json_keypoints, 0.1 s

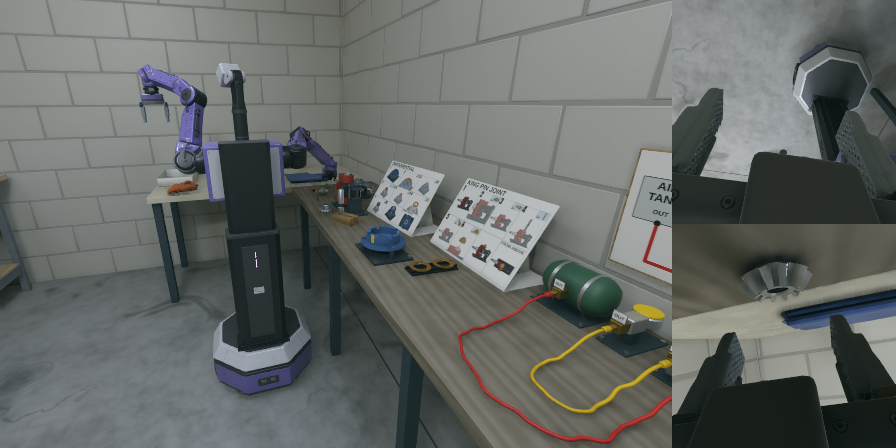R 663 -575 62, 80 -15 -58, 18 98 0, 72. L 415 395 484, 0 0 -100, 0 -100 0, 94. Base. Camera -1550 57 556, 90 -28 -34, -30 -95 -1
{"right": {"points": [566.1, -557.3, 131.4, 654.5, -620.1, 62.6, 670.7, -529.8, 62.1]}, "left": {"points": [415.3, 395.3, 604.1, 415.4, 338.3, 484.1, 415.4, 452.3, 484.1]}, "base": [0.0, 0.0, 0.000]}

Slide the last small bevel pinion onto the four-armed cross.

{"right": {"points": [574.5, -550.4, 100.2, 658.3, -619.2, 31.3, 680.8, -530.3, 30.9]}, "left": {"points": [416.0, 395.2, 603.9, 415.9, 338.2, 483.9, 415.9, 452.2, 483.9]}}
